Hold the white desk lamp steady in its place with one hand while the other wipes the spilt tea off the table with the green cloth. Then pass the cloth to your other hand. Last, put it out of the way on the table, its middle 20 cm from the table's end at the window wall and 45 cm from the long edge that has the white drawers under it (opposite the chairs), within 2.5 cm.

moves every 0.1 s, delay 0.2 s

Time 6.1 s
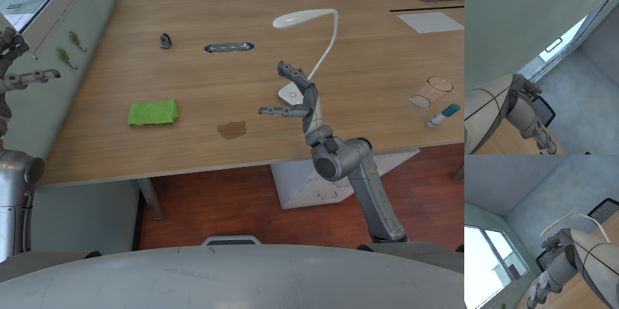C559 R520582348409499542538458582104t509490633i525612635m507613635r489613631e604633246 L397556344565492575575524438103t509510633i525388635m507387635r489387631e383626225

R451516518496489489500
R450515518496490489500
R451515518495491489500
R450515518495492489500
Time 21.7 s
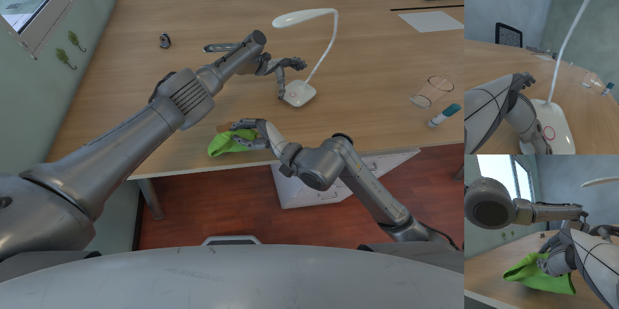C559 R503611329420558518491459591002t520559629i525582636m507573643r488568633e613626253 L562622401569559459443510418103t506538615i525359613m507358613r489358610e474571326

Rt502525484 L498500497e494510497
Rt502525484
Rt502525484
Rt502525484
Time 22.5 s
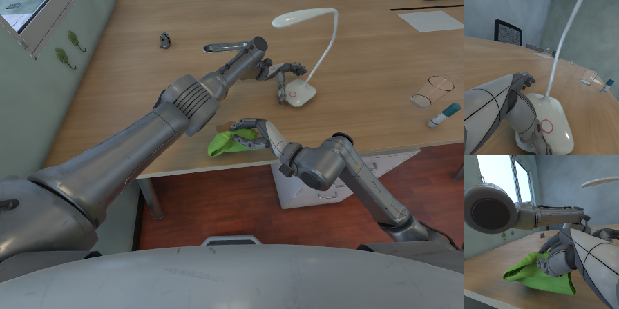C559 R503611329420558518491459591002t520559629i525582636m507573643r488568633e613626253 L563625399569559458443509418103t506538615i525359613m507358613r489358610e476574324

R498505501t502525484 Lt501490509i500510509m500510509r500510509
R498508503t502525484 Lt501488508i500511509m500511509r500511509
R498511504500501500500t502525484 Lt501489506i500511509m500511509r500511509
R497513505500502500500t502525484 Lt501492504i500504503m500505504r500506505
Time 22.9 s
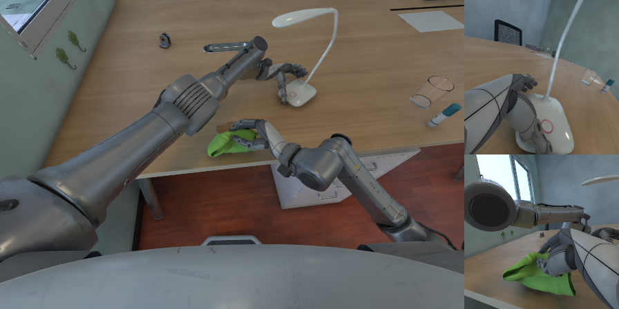C559 R502614330421558519492460591002t520559629i525582636m507573643r488568633e612626253 L563625399569559458443509418103t507528624i525369623m507369623r489368619e476574324

R497515505t502525484 Lt499497502i500503500m500501499r500504503
R497515506500502499500t502525484 Lt499501501m500498497
R498514506t502525484 Lt499499500i500502500m500500499r500503502
R497512505500502500500t502525484 Lt499498500i500502501r500502501
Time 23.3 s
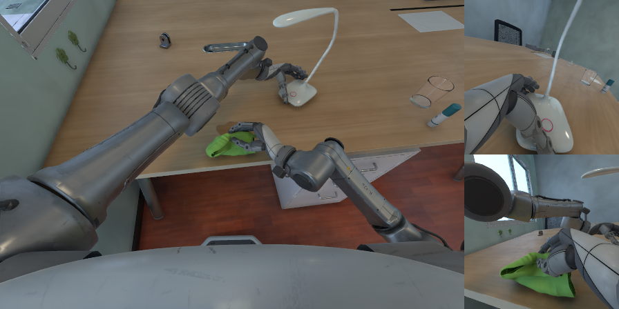C559 R502620333421558520494460591002t520559629i525582636m508573643r488568633e611628251 L563625399569559458443509418103t507522628i525375626m507373626r489375624e476574324

R498509503t502525484 Lt499496502r500503501
R499506502t502525484 Lt499495502i500502502m500502501r500503501
R499503501t502525484 Lt499493502i500503502m500502501
Rt502525484 Lt499493502m500502501
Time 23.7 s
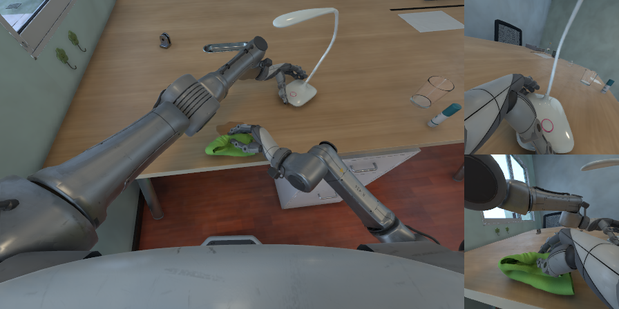C559 R501624334422558521495460591002t520559629i525582635m508573643r488568633e609629250 L563625399569559458443509418103t507521628i525377627m507374626r489376625e476574324

Rt502525484 Lt499492503i500503501m500502501
Rt502525484 Lt499491503i500503501m500503501
Rt502525484 Lt499490503i500503501r500504501
R500500502t502525484 Lt499489503i500503501m500503501
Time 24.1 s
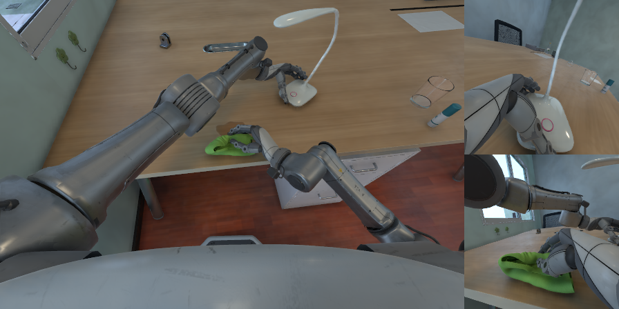C559 R501625335422558521495460591002t520559629i525582635m508573643r488568633e609629251 L563625399569559458443509418103t508519629i525381629m507375627r488375625e476574324

R501500506t502525484 Lt498489503m500504501
R503499514t502525484 Lt498487503i500502501
R506499523t502525484 Lt498486504i500503501m500505502r501505502
R508499531t502525484 Lt498486504i500503501m499506502r501506502
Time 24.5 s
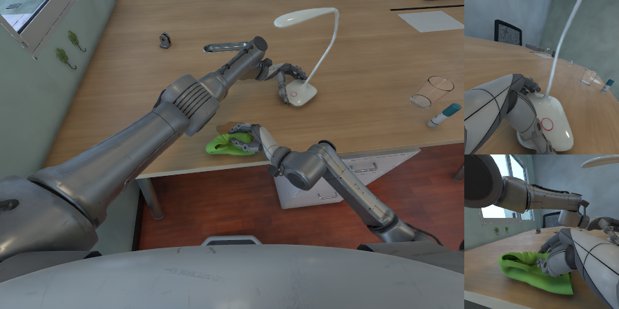C559 R502625338422558521495460591002t520559629i525582635m508573643r488568633e610627254 L563625399569559458443509418103t508518629i525384630m507375627r488375624e476574324

R509499537t502525484 Lt498485504i500503501m499507502r501507502
R510499541t502525484 Lt499482504i500503501r501505502
R511499542t502525484 Lt499481504
R506499539t502525484 Lt499480504i500503501
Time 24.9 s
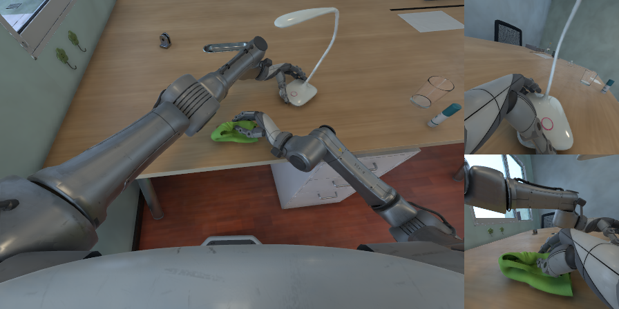C559 R505625351421558521495460591002t520559629i525582635m508573643r488568633e613623263 L563625399569559458443509418103t508517630i525387631m507375627r488374624e476574324

R499498535t502525484 Lt499479504i500503501m499508502r501507502
R490498526t502525484 Lt499476503i500506502m499511504r501508503
R481499515t502525484 Lt500469505i500512506m499518508
R476499501t502525484 Lt500478504i500506504m499516507r502507503
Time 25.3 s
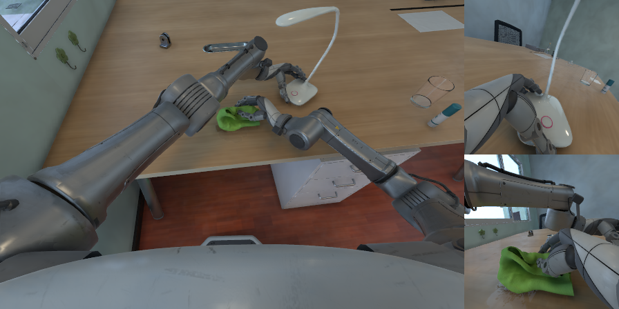C559 R506625368421558521495460591002t520559629i525582635m508573643r488568633e614613281 L563625399569559459443509418103t508513630i524392633m508375627r487371623e476574324

R475499487t502525484 Lt500485504i500500502m498514506
R479499473t502525484 Lt499490502i500497499m497512503
R484500463t502525484r500490496e482527470 L498499495499500501500t500493502i500496499m497510503r502506502
R487500459t502525484e485525465 Lt500494502i500496499
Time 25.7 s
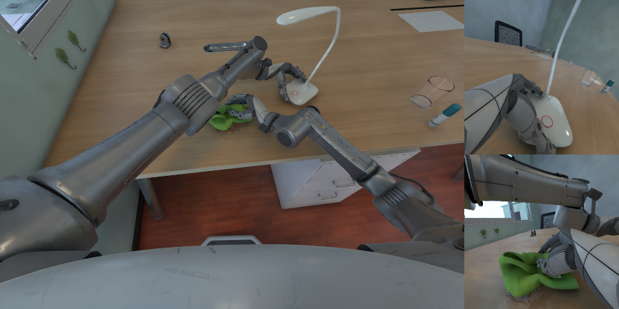C559 R497625364422558521495460591002t520559629i525582635m508573643r488568633e606621278 L563625399569559459443510418103t508513631i525393636m509376631r487372624e476574324

R488499457t502525484 Lt500495501i500496499m497509502
R491499459t502525484r501493498 Lt501496501i500497499m497508502
R496500462t502525484 Lt501496501r502504501
R503500472t502525484e497509471 Lt501496501i500498499
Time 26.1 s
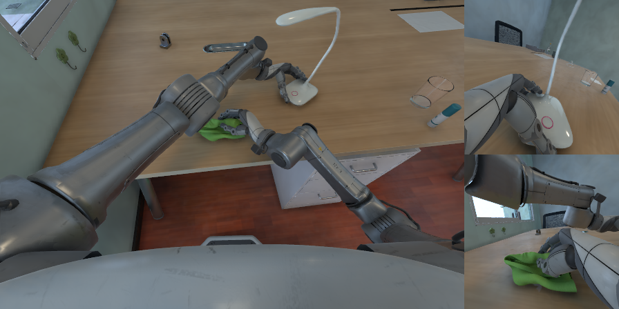C559 R492625349422558522495460591002t520559629i525582635m508573643r488565632e601629267 L563625399569559459443510418103t508515630i525388635m509377632r487373624e476574324

R510499487t502525484r500495498e502504480 Lt501497501r502503501
R514499504t502525484 Lr502502501
R516500521t502525484
R515500533t502525484r500494498 Lr501502501
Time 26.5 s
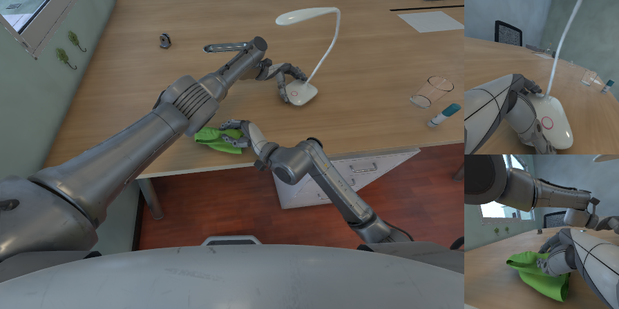C559 R495625340422558522495460591002t520559629i525582635m508573643r489565632e599634255 L563625399569559459443510418103t508516630i525386634m509378632r488374624e476574325

R513499539t502525484 Lt501497501r501503501
R511498540t502525484
R510498540t502525484 Lr501502501
R509494536t502525484r500495498
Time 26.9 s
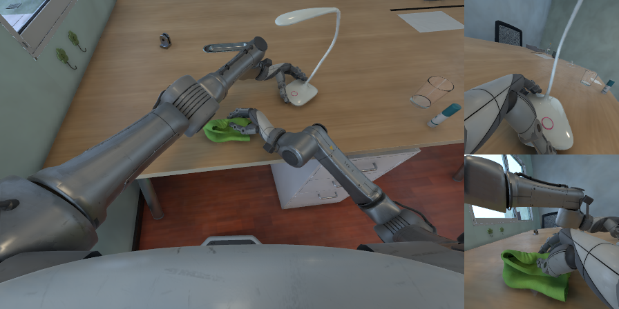C559 R502625357421558521495460591002t520559629i525582635m508573643r488565632e608624269 L563625399569559459443510418103t508517629i525386634m509378632r488374624e476575324

R507488530t502525484
R507480520t502525484
R509474509501502500500t502525484
R515472499501505500500t502525484 Li500499500r501502501
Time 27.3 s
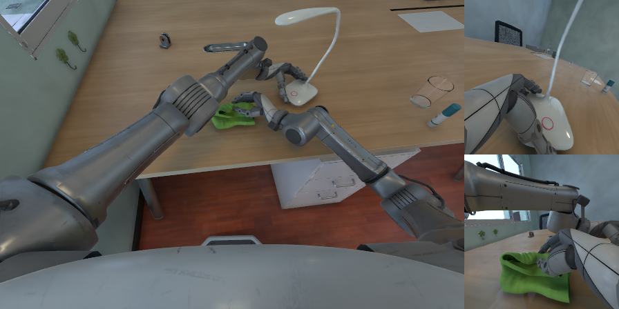C559 R506620370421558521495460591002t520559629i525582635m508573643r488565632e612616281 L563625399569559459443510418103t508517629i525386634m510379632r488374625e476574324

R524473492500507500500t502525484
R534477487499509500500t502525484e512504475
R544482485499511500500t502525484e516504466
R549485483500512501500t502525484e517503461
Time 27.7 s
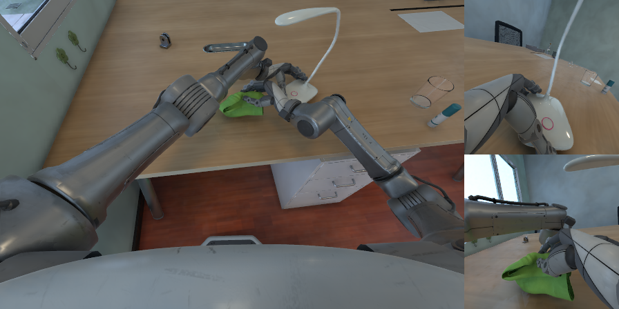C559 R516609368424558528503460592002t520559629i525582635m508573643r488565632e615616274 L563625399569559459443510418103t508517629i525385633m510379632r488374625e476574324

R550486482500512501500t502525484e518501460
R550486482500512500500t502525484m497464483e517498461
R551486483499513500500t502525484e516496461
R547487484499512501500t502525484e514495464
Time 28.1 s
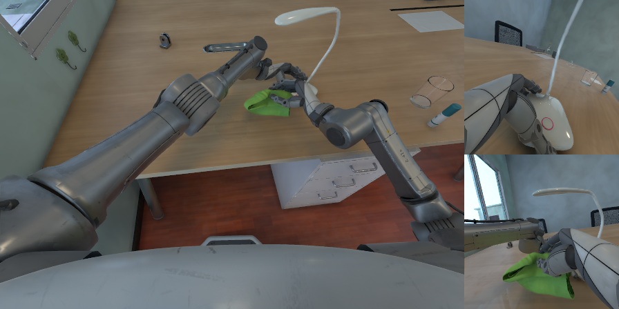C559 R538603361429557541520460590002t520560629i525582635m508573644r488565632e623616257 L563625400569559459443510418103t508517629i525385634m509379632r488374625e476574324

R541488485500511501500t502525484e511494468
R532491488500509500500t502525484e508495475
R522493492500506500500t502525484e505497484
R512496496t502525484e502499492
